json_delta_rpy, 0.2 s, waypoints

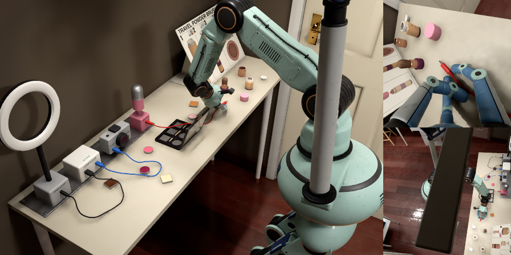R 440 -241 147, -9 -71 -70, 8 69 -72, 27, tips 0 29 102, 16 9 147, -15 9 147. Base. Camera -202 1034 1084, 42 -68 -60, -85 -53 0

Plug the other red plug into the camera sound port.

{"arm": {"position": {"x": 0.0, "y": -0.1, "z": -4.5}, "rotation": {"roll": 0.2, "pitch": 0.1, "yaw": 0.0}, "grip": 0.04, "index": {"index_x": -16.1, "index_y": -7.2, "index_z": -8.5}, "middle": {"middle_x": 16.7, "middle_y": -7.3, "middle_z": -8.9}}, "base": {"forward": 0.1, "left": 0.0, "turn_left": 0.0}}
